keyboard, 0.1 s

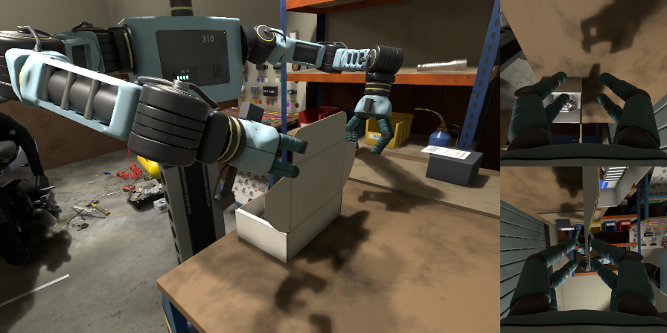R 48 156 412, 60 43 68, -73 -5 68, 20, tips 19 -18 131, 19 18 131, -19 18 131, -19 -18 131. L 294 248 682, -18 97 -19, 73 0 -68, 45, tips 18 30 131, 19 -31 132, -19 -30 131, -19 30 131. Base. Camera 1257, -2 39 92, 100 6 0

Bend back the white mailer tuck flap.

R> d6 w5 L> x11
